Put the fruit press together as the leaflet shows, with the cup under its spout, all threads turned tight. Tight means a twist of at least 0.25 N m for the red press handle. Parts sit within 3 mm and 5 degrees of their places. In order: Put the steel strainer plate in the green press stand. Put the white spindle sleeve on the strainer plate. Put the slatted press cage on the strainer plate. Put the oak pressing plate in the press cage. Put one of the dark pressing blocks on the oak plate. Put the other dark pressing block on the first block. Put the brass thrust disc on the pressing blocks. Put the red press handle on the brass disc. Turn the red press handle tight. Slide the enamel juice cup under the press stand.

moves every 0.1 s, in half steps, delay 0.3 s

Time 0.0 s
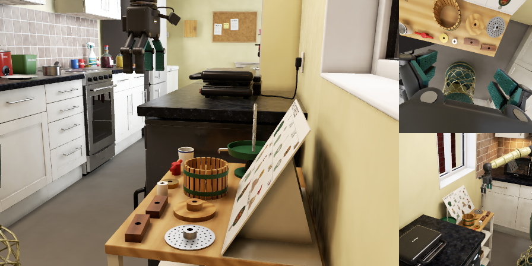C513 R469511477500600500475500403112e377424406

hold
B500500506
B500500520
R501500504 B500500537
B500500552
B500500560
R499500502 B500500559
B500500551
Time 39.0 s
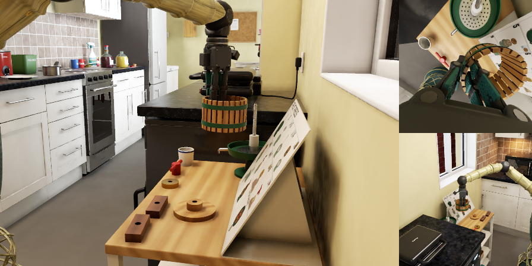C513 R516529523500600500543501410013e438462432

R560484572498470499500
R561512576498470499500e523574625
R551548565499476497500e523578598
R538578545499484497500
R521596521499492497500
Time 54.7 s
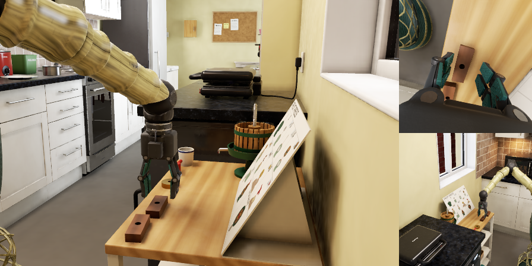C513 R478583469501600500599499487060e427480371

hold
hold
R500514500e504514495
R500528500502502501500
R500534500
R500526500
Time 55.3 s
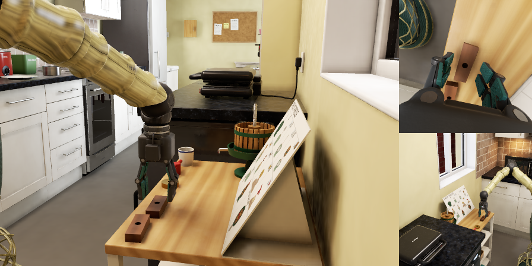C513 R477584468500600500599500488060e426480370

R499514502
hold
hold
R499498502498500499465
hold
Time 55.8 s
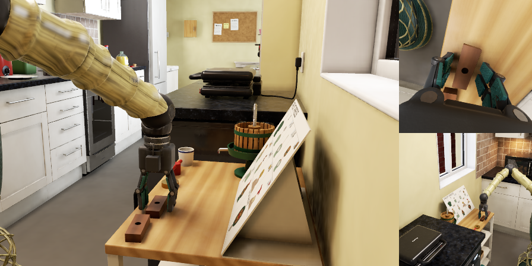C513 R477591468500600500599501487060e428484370

R500500500500500500500
hold
R500500500
hold
hold
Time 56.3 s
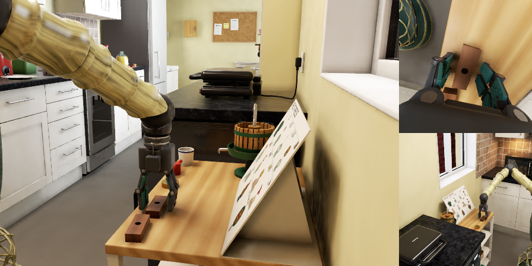C513 R477591468500600500599500487060e428483371

hold
hold
hold
R503478504
R509456509
R526440528e504480520
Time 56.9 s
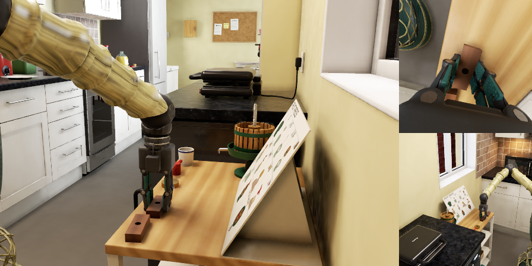C513 R477591468500600500599500487033e428483371

R545438549500502500500e518484540
R559440558e526482555
R559438560e526482560
R559436560501502498500e526482562
R559440560e524484565
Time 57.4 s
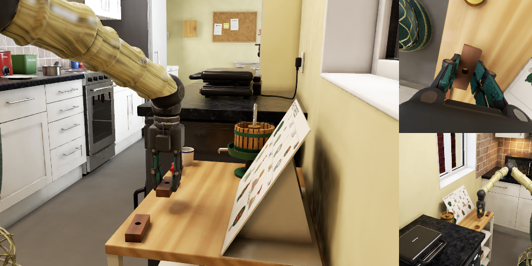C513 R484578475499600500599501486033e429479375

R560440560e523486567
R561438561e524488570
R560438560501502498500e524490570
R560440560e523492571
R560440560e521494575
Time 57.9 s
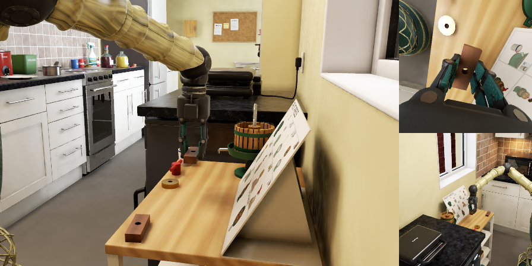C513 R501561492499600500599501485033e436475393

R558440559498502499500e519496579
R558440559e518500582
R559440560
R560442560501502498500
R560442563
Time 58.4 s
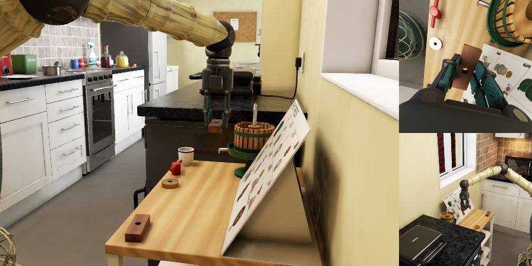C513 R517544508499600500599501484033e442473413

R564450565
R565462567
R565480567499502497500e515548623
R562494564
R550506549
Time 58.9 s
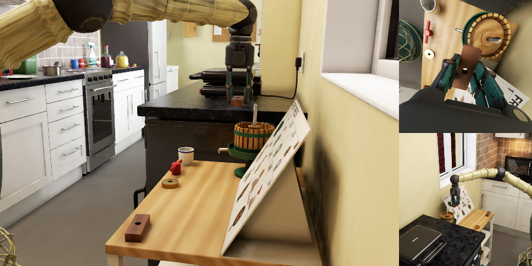C513 R534530525499600501598501483033e446475439

R536510536
R520506519
hold
R501500498
hold
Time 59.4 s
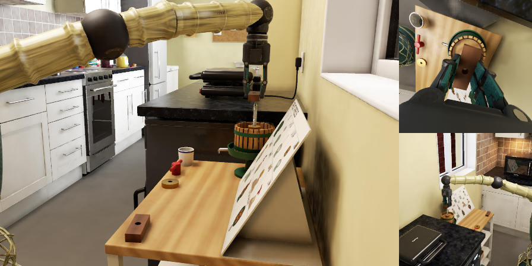C513 R547529538499600500598501482033e448490471

hold
hold
hold
R500510500
R500522500500502500500
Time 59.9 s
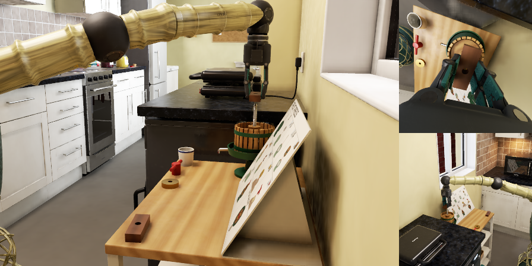C513 R547529539500600500598500482033e448491474

R500526500
R500526500
R500540500
R500558500
R500564500
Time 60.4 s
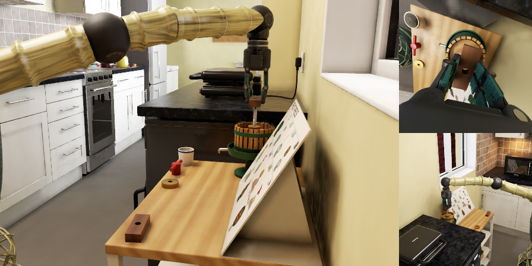C513 R547534539500600500598500481033e448491472

R500558500
R499542502e510520485
R500528500e506514487
R498514499
hold
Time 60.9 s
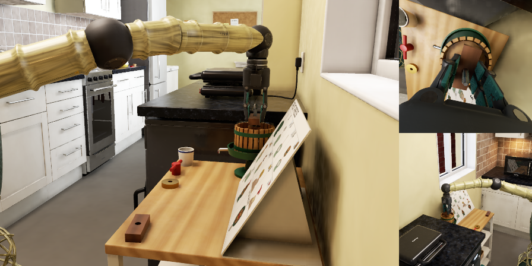C513 R547548539500600500598500481033e451495467

hold
R500504500500500500516
hold
hold
hold
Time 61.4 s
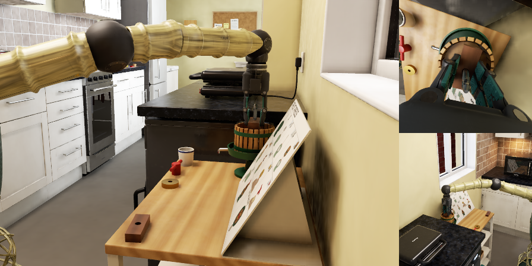C513 R547550539500600500598500481033e452496466

R500492500
R500474500
R500452500
R498422499
R494408495500500500510
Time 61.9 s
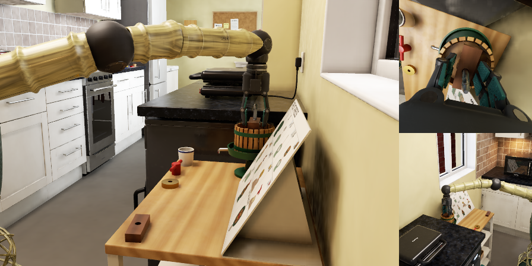C513 R547550539500600500598500481050e452496466

R477416473500498500500
R460438449e493436410
R448472428e493440369
R440502422501498503500e489448359
R436526422501496503500e485460363
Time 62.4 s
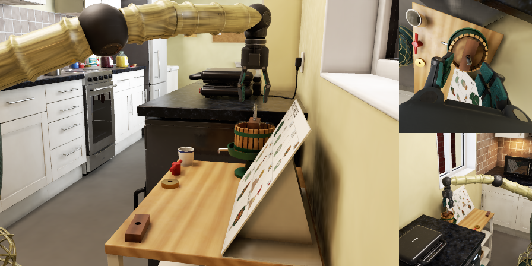C513 R544530535500600500598500482060e448487466

R435538419e483472371
R439546421499498502500e481484384
R441550424499496502500e481492393
R440550426e479496398
R440552424501498503500e475500401
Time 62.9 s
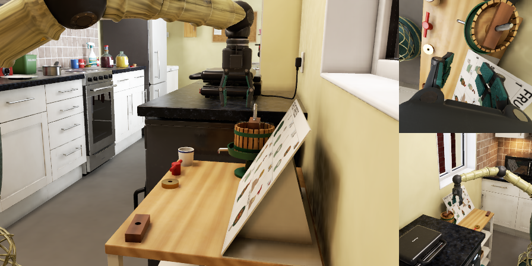C513 R528534514501600500599499483060e445474431

R439552424501498503500e473502404
R439552425499496502500e472506408
R440548426e469508413
R439550425499498502500e468510415
R440550426501498503500e465512416
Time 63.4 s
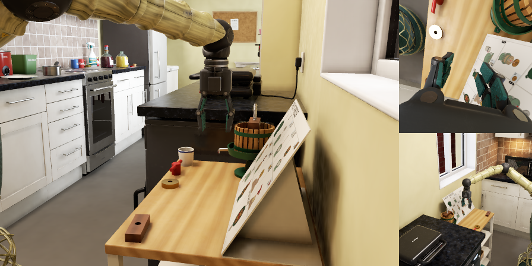C513 R512547494501600500599500486060e439473403

R440550426e465514421
R440550426499496502500e463516422
R440548426e461518425
R440550426e456520425
R442548427500498500500e456522427
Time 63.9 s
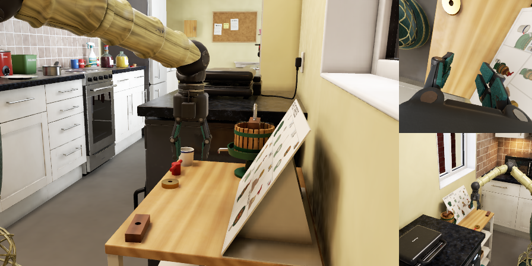C513 R496561474500600501599500488060e430475380

R440548426499496502500e453524428
R440548426e452528430
R442548427499498502500e451530432
R448542434e452528439
R458534450500498500500e460522454
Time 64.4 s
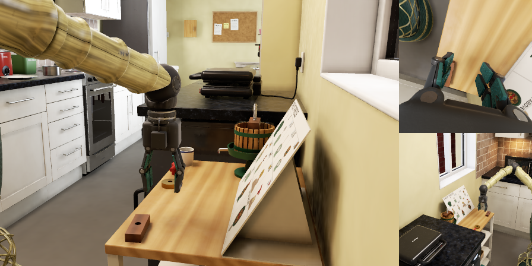C513 R480574453500600500600500492060e418481360

R472522466e471516468
R486510484e488508488
Re498502499
hold
hold
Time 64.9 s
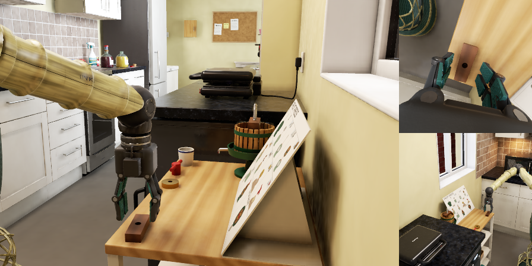C513 R469584439501600501600500493060e406488345

hold
R504514502
R505528504
R503534504497498501500
R499528502
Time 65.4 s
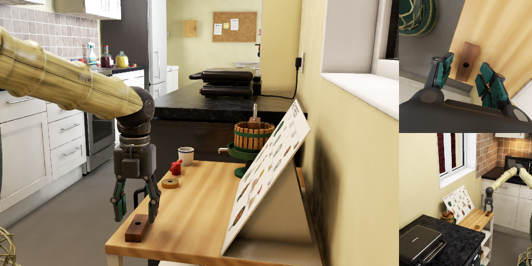C513 R469584439500600501600500493060e406488344

R499516502500500500500e505512498
hold
hold
R500498500500500500465
hold
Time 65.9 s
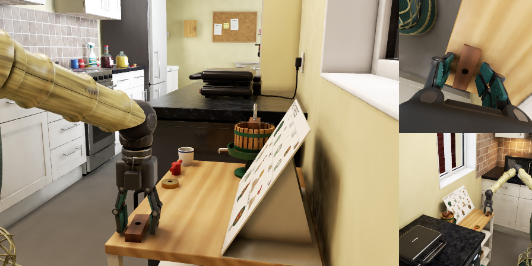C513 R470591440500600500600500493060e409490346

hold
hold
hold
hold
R502478505500502500500
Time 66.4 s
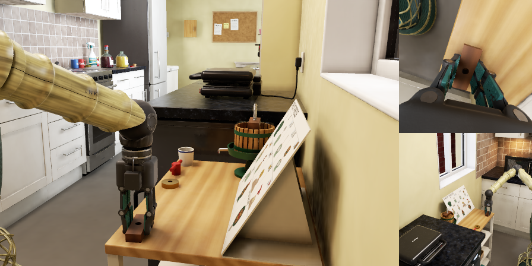C513 R470591440500600500600500493033e409490346

R509456513500506500500
R525446535500516500500
R544450555500528500500e539468552
R555452569498534499500e550466567
R558450573500536500500e549466573
R557450575501536498500e544466573
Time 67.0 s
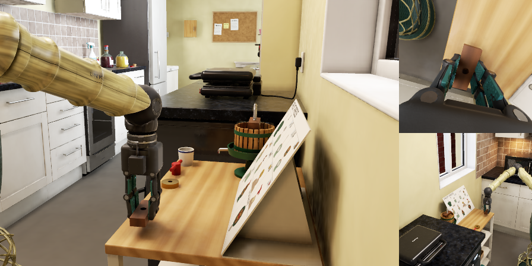C513 R473582445500600500599500485033e410486349

R558452573501536498500e542468574
R558452573501536498500e540468578
R556450572501536498500e537472578
R556450572501536498500e535474579
R558450573501536498500e533476583
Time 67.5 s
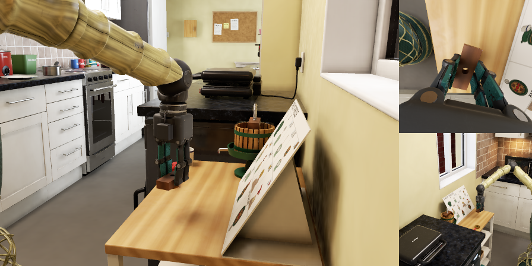C513 R489569464499600500588501453033e423477368

R557452575500536500500e530478584
R555452574500536500500e527480585
R556452572499536497500e525482586
R558452573499536497500e524486587
R558452573501536498500e523490589
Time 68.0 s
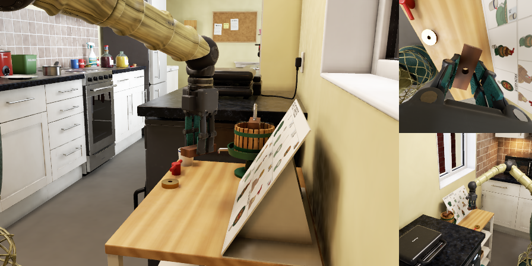C513 R504556484499600500567501426033e432470390

R558452573501536498500e520492590
R556452572501536498500e519496594
R556452572501536498500e518502596
R556454572499536497500e518508600
R558454573499536497500
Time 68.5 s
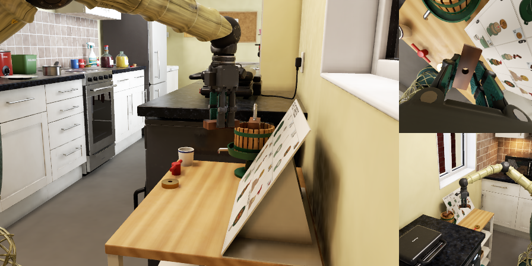C513 R520542504499600500538501407033e438467415

R557462575501536498500
R559470576501536498500
R558482573499534497500
R553490568499530497500
R543496557499524497500
